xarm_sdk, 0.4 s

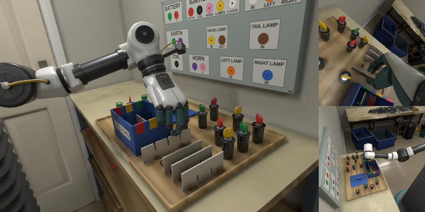R 564 -457 935, 0 15 -99, -1 -99 -15, 13, tips 15 33 124, 24 61 125, 7 60 125, -10 40 66, -21 39 60. Base. Camera 318 -825 1163, 47 81 -35, 84 -54 -11
arm.set_servo_cartesian([564.1, -457.4, 935.5, -171.3, 0.0, -0.8])
arm.set_gripper_position(112)
arm.move_thumb(14.8, 32.9, 124.0)
arm.move_index(23.7, 60.6, 125.0)
arm.move_middle(6.5, 60.4, 125.0)
arm.move_ring(-10.0, 40.1, 66.0)
arm.move_little(-21.1, 39.2, 59.7)
base.move(0.0, 0.0, 0.0)

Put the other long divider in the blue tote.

arm.set_servo_cartesian([564.7, -458.7, 914.1, -171.3, 0.0, -0.8])
arm.set_gripper_position(34)
arm.move_thumb(14.8, 36.9, 124.0)
arm.move_index(23.7, 56.6, 125.0)
arm.move_middle(6.5, 54.9, 125.0)
arm.move_ring(-10.3, 40.0, 65.3)
arm.move_little(-21.2, 39.2, 59.5)
base.move(0.0, -0.2, 0.0)
